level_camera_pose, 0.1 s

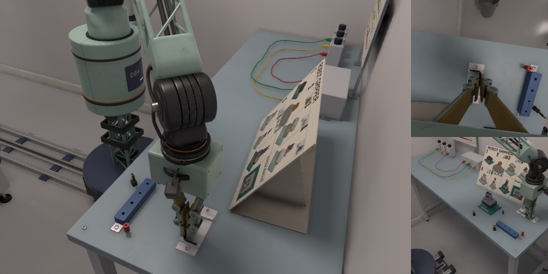R -26 604 439, 1 100 1, -91 0 41, 4. Camera 629, 1 61 79, 100 -2 0
R494651360501600501409500541004

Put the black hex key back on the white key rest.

R494651360501600501409500540014
